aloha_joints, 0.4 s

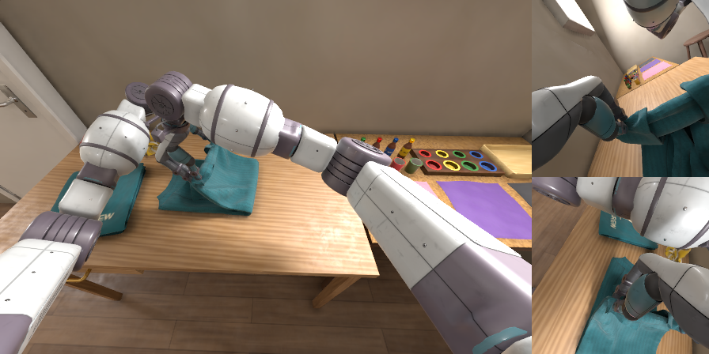R joints 92 3 -70 90 66 -94 3, 607 234 969, -10 -39 -92, 21 89 -40, 0, tips 21 40 153, 31 59 154, 5 59 153. L joints 70 32 -23 73 99 -83 -66, 813 203 968, 7 -43 -90, -13 89 -44, 1, tips 21 -42 154, 31 -62 155, 4 -65 155. Torso joints 467. Base. Head 0 49. Camera 201 1 1425, 66 0 -75, 0 -100 0
[1.214, 0.562, -0.399, 1.280, 1.736, -1.450, -1.144, 0.01, 0.021, -0.042, 0.154, 0.031, -0.062, 0.155, 0.004, -0.065, 0.155, 1.613, 0.051, -1.226, 1.565, 1.158, -1.633, 0.049, 0.00, 0.021, 0.040, 0.153, 0.031, 0.059, 0.154, 0.005, 0.059, 0.153, 0.467, 0.000, 0.000, 0.000, 0.001, 0.848]

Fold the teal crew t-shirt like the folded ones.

[1.202, 0.587, -0.371, 1.158, 1.801, -1.496, -1.279, 0.00, 0.025, -0.077, 0.140, 0.028, -0.041, 0.144, 0.006, -0.054, 0.149, 1.672, -0.052, -1.348, 1.409, 1.202, -1.539, 0.053, 0.00, 0.025, 0.071, 0.142, 0.028, 0.040, 0.145, 0.006, 0.051, 0.149, 0.468, 0.000, 0.000, 0.000, 0.001, 0.848]
